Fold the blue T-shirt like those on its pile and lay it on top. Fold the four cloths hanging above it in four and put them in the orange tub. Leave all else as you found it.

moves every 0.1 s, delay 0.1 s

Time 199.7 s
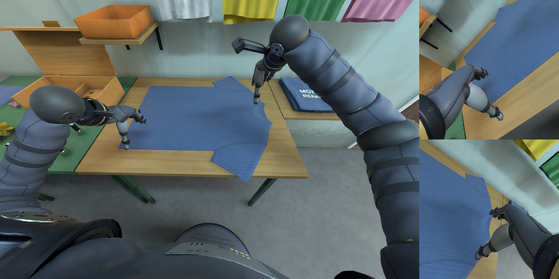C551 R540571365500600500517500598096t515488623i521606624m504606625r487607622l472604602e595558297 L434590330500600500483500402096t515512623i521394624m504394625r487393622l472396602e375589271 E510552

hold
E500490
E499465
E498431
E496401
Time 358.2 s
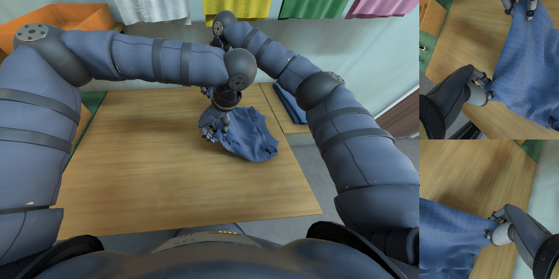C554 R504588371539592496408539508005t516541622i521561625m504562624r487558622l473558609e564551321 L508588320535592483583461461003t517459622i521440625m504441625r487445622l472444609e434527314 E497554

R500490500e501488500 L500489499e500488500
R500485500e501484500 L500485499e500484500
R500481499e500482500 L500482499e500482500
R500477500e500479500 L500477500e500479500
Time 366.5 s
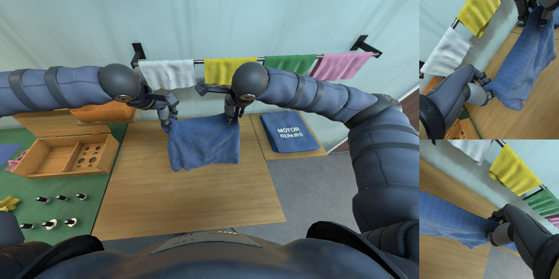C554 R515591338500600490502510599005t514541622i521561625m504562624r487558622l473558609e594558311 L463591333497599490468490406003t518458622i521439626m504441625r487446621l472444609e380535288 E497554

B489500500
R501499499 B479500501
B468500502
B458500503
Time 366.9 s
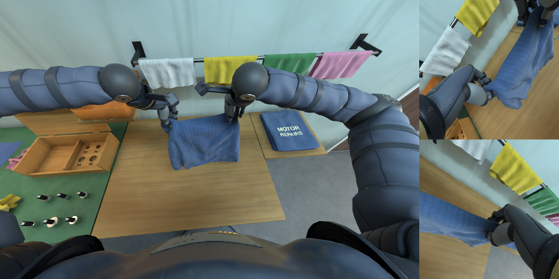C554 R515591337500599490502510599005t514541622i521561625m504562624r487558622l473558609e594558309 L463591333497599490468489406003t518458622i521439626m504441625r487446621l472444609e380535286 E497554

B450500503
B443500503
B438500504
B434500504
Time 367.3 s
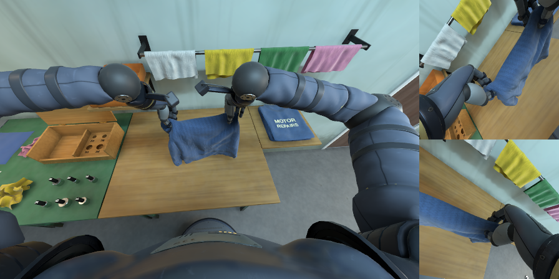C554 R515591338500600490502510599005t514541622i521561625m504562624r487558622l473558609e594558311 L463591333497599490468490406003t518458622i521439626m504441625r487446621l472444609e380535288 E497554

B432500504
B432500504
B435499505
B438499504
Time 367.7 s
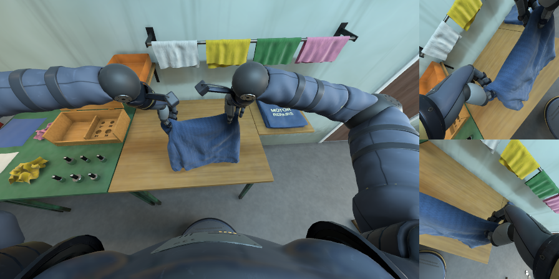C554 R515591338500600490502510600005t514541622i521561625m504562624r487558622l473558609e594558311 L463591333497599490468490406003t518458622i521439626m504441625r487446621l472444609e380535288 E497554

B443500502
B450500500
B459500502
B468500502
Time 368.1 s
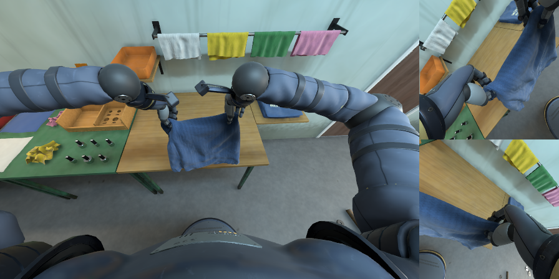C554 R515591338500600491502509600005t514541622i521561625m504562624r487558622l473558609e594558310 L463591334497599490468490406003t518458622i521439626m504441625r487446621l472444609e380535287 E497555

L499501503 B478500501
B489500501
hold
hold
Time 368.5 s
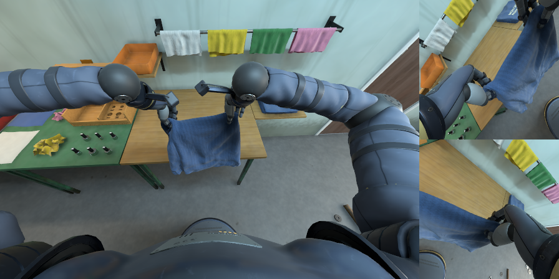C554 R515590338500600491502509600005t514541622i521561625m504562624r487558622l473558609e594558312 L463591334497600491468490406003t518458622i521439626m504441625r487446621l472444609e380535289 E497555

hold
hold
hold
hold
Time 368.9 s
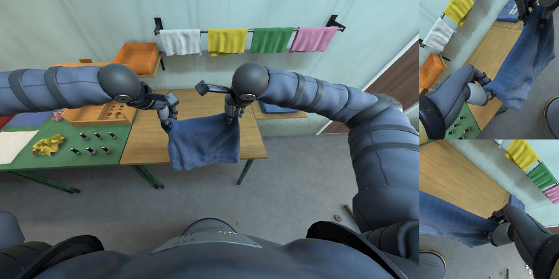C554 R515591338500600490502510599005t514541622i521561625m504562624r487558622l473558609e594558310 L463591333497599490468490406003t518458622i521439626m504441625r487446621l472444609e380535287 E497554

R500502500 L500502500
R500508501e500507500 L500507501e500507500
R500515501e500515500 L500514501e500515500
R500520500e500520500 L500521500e500520500
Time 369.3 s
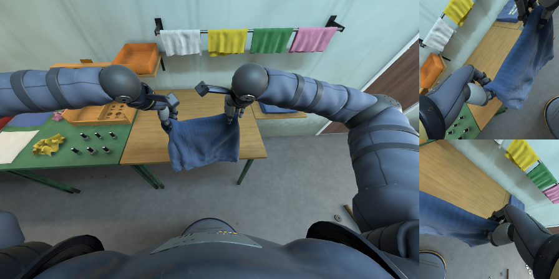C554 R515591338500600490502510600005t514541622i521561625m504562624r487558622l473558609e594559311 L463591333497599490468490406003t518458622i521439626m504441625r487446621l472444609e380536288 E497554

R500524499e501523499 L500525499e500523500
R501523499e501522499 L500523499e500522500
R501522500e501521500 L500521500e500521500
R500521500e500521500 L500521500e500522500
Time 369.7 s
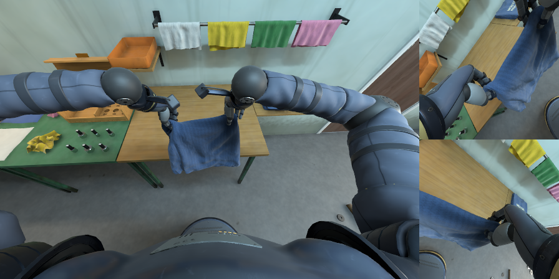C554 R515593338500600490502510599005t514541622i521561625m504562624r487558622l473558609e594559311 L463593333497599490469490406003t518458622i521439626m504441625r487446621l472444609e380536288 E497555

R500520500e500521500 L500521500e499521500
R500517500e500518500 L499517500e499518499
R500517500e500518500 L499517499e500518499
R500518499e500519500 L500518499e500519499
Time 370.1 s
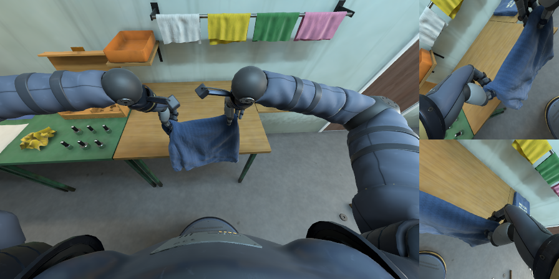C554 R515593338500600490502510599005t514541622i521561625m504562624r487558622l473558609e594559311 L463593334497599490468490406003t518458622i521439626m504441625r487446621l472444609e380536288 E497554

R501519500e500520500 L500519500e500520500
R501516500e500518500 L500516500e500518499
R501509500e500511501 L500509500e500513500
Le499504499
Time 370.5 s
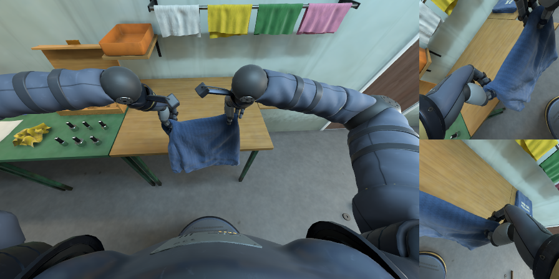C554 R515592338500600490502510599005t514541622i521561625m504562624r487558622l473558609e594559311 L463592333497599490468490406003t518458622i521439626m504441625r487446621l472444609e380535288 E497554

hold
hold
hold
hold
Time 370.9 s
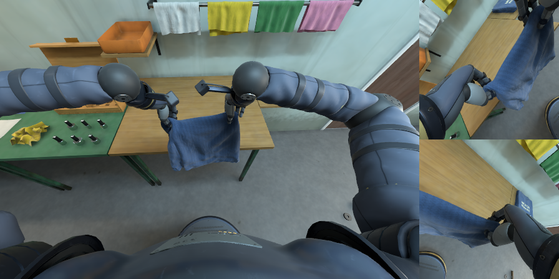C554 R516591338500600490502510600005t514541622i521561625m504562624r487558622l473558609e594558311 L463591334497599490468490406003t518458622i521439626m504441625r487446621l472444609e380535288 E497554

R500500500
R500500502 L500500502
R500500506 L499500507
R500501513501501500500 L499500514501501500500
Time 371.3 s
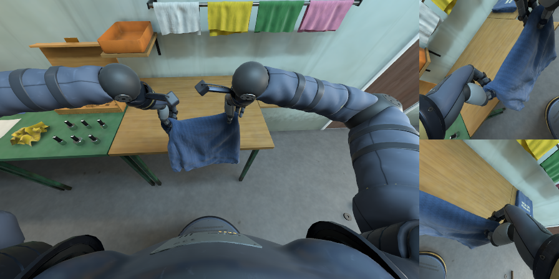C554 R515591339500600490502510600005t514541622i521561625m504562624r487558622l473558609e594558311 L463591334497599490468490406003t518458622i521439626m504441625r487446621l472444609e381535289 E497554

R499502520501502500500 L499502522
R499503525 L498504528501502500500
R499505527501501500500 L498505529
R499506526501501500500 L498505528501501499500
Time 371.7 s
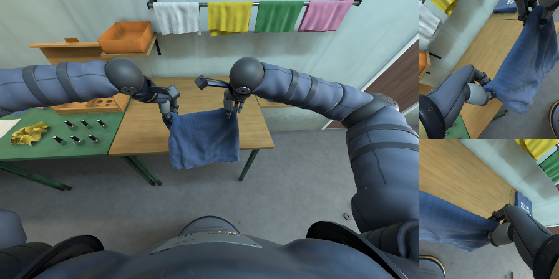C554 R515592346500600491504509600005t514541622i521561625m504562624r487558622l473558609e593558312 L463592343497600491467491406003t518458622i521439626m504441625r487446621l472444609e382536291 E497554

R499507525501501500500 L498506528
R499508526502501500500 L498508527502500500500e509503509
R499510526 L498510527502500500500e509503509
R499512526 L498512527e509505509
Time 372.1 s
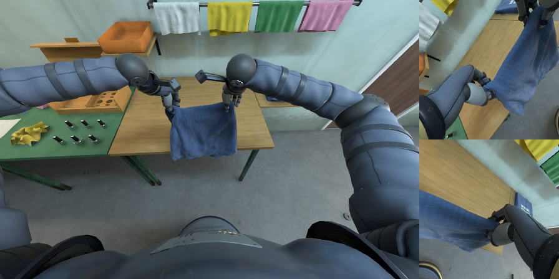C554 R515595359500600492505508600005t514541622i521561625m504562624r487558622l473558609e589560313 L462595356497600493466492406003t518458622i521439626m504441625r487446621l472444609e387539295 E497555

R499514525501500500500 L499514525
R499516524 L499516524501500500500
R499517523502500500500 L498517523
R499519522e493505502 L498519522
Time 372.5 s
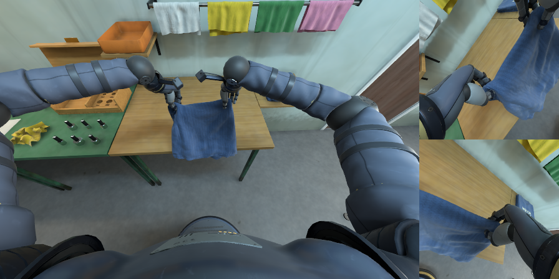C554 R514601368500600493505507600005t514541622i521561625m504562624r487558622l473558609e587562314 L462601366497600493466493406003t518458622i521439626m504441625r487446621l472444609e390541298 E497554

R499519522 L498520521501500499500m500505498
R499519521501500500500 L499520521502500499500
R499520521 L498520521
R499521521502500500500 L499521520
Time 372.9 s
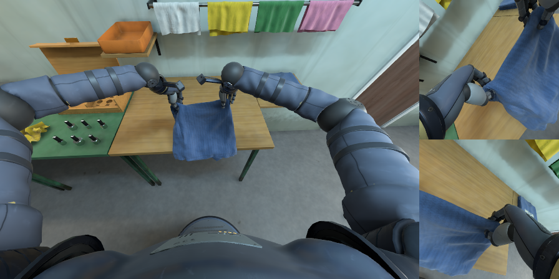C554 R514609378500600494505506600005t514541622i521561625m504562624r487558622l473558609e583565315 L461609375498600494465494406003t518458622i521439626m504441625r487446621l472444609e394547302 E497554

R500521520 L499521519501500500500i500513496
R500521519 L499521519
R499522519 L499522519e514509507
R499523518501500500500 L498523518501500500500t499485494
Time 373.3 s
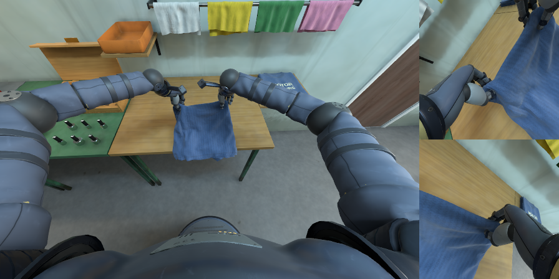C554 R513619388500600495505505600005t514541622i521561625m504562624r487558622l473558609e576569316 L461619385499600495465495406003t518458622i521439626m504441625r487446621l472444609e401553306 E497554

R499523517 L498523517
R500524517502500500500 L499524516501500500500
R499524516 L499524516502500500500l500501500
R500525514 L499525515i499514495m500506498
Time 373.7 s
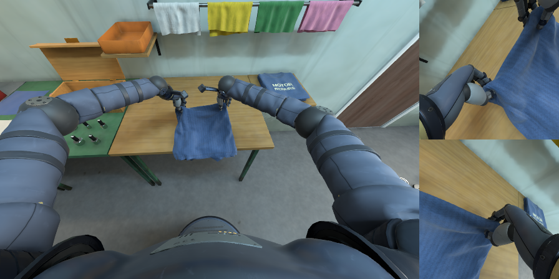C554 R513628394500600496505504600005t514541622i521561625m504562624r487558622l473558609e571573316 L461629392499600496465496406002t518458622i521439626m504441625r487446621l472444609e407558309 E497554

R499525513502500500500 L499525513502500499500
R499525512e485507500 L499525511r500501500
R500523509502501500500 L499523509502499500500
R500518507503501500500 L499519507
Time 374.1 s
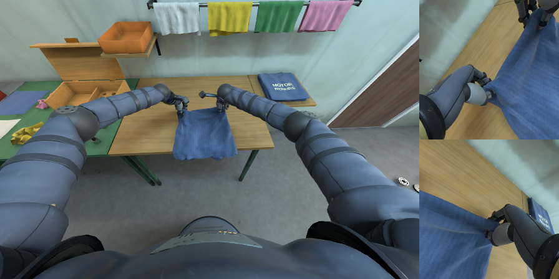C554 R512640400500600497505503600005t514541622i521561625m504562624r487558622l473558609e564576317 L460639398500600498465498406002t518458622i521439626m503442625r487446621l472445609e413566310 E497554

R500514505 L499514505501500500500
R501509503 L499509503
R500504501 L500504501501500500500
hold
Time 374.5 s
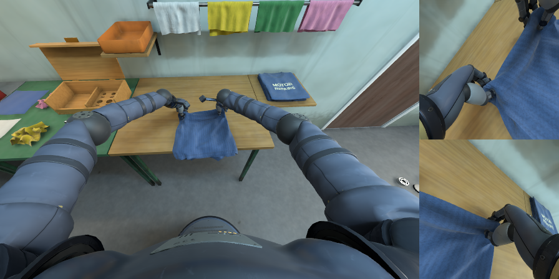C554 R512646403500600500506500600005t514541622i521561625m504562624r487558622l473558609e560579316 L460646400500600499465499406002t518458622i521439626m503442625r487446622l472445609e418571310 E497554

hold
hold
R501500500
R501501501 L500501501
R500502501 L500502501t498490496i499511496m501504498r501500500l500499500
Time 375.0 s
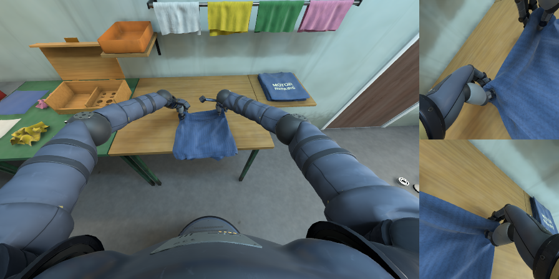C554 R512646403500600500506500600005t514541622i521561625m504562624r487558622l473558609e560579316 L460646400500600500465500406002t518458622i521439626m503442625r487446622l472445609e418571310 E497554

R500502500 L500502500t497501500i500505498m501501499r500496500l500495500
R501502500t502508497i500492497m500496499r500500499l500501500 L500502500t497508502i500501499m500498500r500494500l500493500
R501502501t501497501i500498499m500499500r500504499l500505500 L500502500t497510502i500498500m500496500r500492500l500493500
R500502501t501490502i500502500m500501500r500506499l500507500 Lt497509501m500496500l500494500
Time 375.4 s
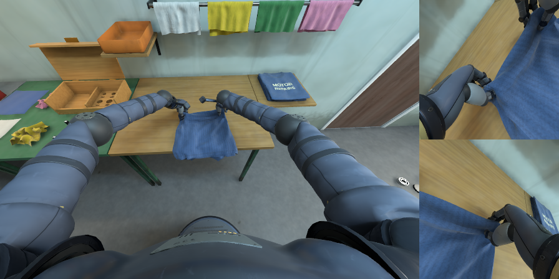C554 R513647403500600500506500600006t515541622i521561625m504562625r487558622l473559609e559579316 L460647401500600500466500406008t516464624i521440625m504440625r487441622l472439609e419572310 E497554

Rt500487502i500505500m500503500r501508500l500508500 L500501501t498507501i500497500m500496500r500496500l501495500
R499501500t500487502i500506501m500505501l500506500 Lt499504500i500497500r500497500
Rt500493501m500503501 L501501500t500501500i500498500l500498500
Rt500498500i500501500r500501500
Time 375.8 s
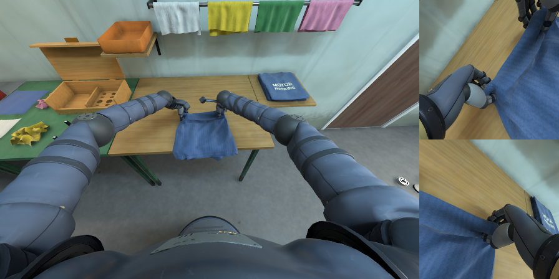C554 R513648403500600500506500600024t515527624i521566625m504566625r488566622l473568609e559580316 L460648401500600500466500406021t514471625i521436626m504436625r487436622l473434609e419572310 E497554

Rt500499500i500502500m500503500r500503500l500503500 Lt501502500i500498500m500497500r500497500l500497500
hold
Lm500498500
Rt500499500
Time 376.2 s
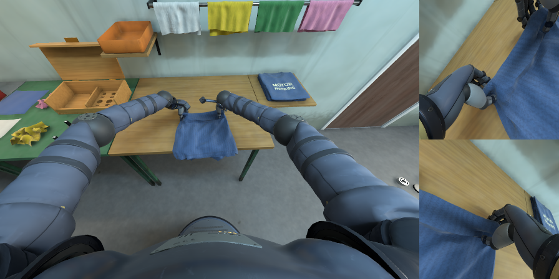C554 R513648403500600500506500600028t515525625i521568626m504569626r488569622l472571609e559580316 L460648401500600500466500406025t515473625i521433626m504433625r487433622l473431609e420572310 E497554

Rt500497500i500503500m500502500r500503500l500503500 Lt500502500i500498500m500498500r500498500l500498500
L500500500
Ll500498500
hold
Rt500497500i500503500m500503500r500503500l500503500 Lt500503500i500497500m500498500r500497500l500497500
hold
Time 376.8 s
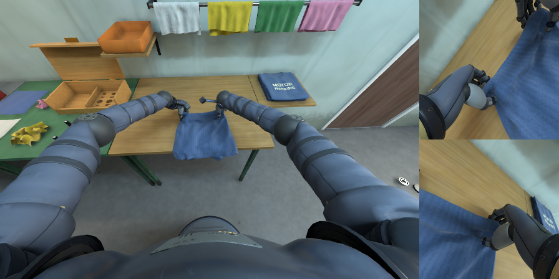C554 R512648403500600500506500600034t515523625i521571626m504571626r488572622l472574609e559580316 L460648401500600500466500406028t515475625i521431626m504431625r487431622l473429609e420572310 E497554

R500501500r500502500 Lm500498500r500498500
hold
R500500499t500497500i500502500m500502500r500502500l500502500 Lt500503500i500498500m500497500r500498500l500498500
R500498499 L500499500
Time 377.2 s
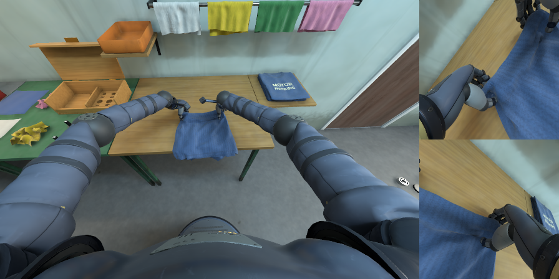C554 R512648403500600500506500600039t515520624i521574626m504574626r488575622l472576609e558580316 L460648401500600500466500406033t515477625i521429626m504429625r487428622l473426609e420572310 E497554

R501496500t500497500i500503500m500503500r500503500l500503500 L500496500t500503500i500497500m500497500r500497500l500497500
R500490500 L500489499t500503500i500497500m500497500r500497500l500497500
R500483499t500498500i500502500m500503500r500502500l500503500 L500483499t500503500r500497500l500497500e492487501
R500479499 L500480499t500504500i500497500m500497500r500497500l500497500e492485501
